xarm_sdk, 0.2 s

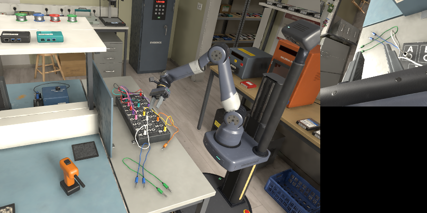R 481 -178 218, 62 67 -42, 46 -74 -50, 40. Base. Camera 997 852 924, -40 -75 -52, -91 41 12
arm.set_servo_cartesian([480.7, -177.6, 218.3, -130.1, -49.2, -10.2])
arm.set_gripper_position(312)
base.move(0.0, 0.0, 0.0)

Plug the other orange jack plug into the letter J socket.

arm.set_servo_cartesian([487.4, -165.7, 218.3, -121.5, -44.5, -21.4])
base.move(0.1, 0.1, 0.0)
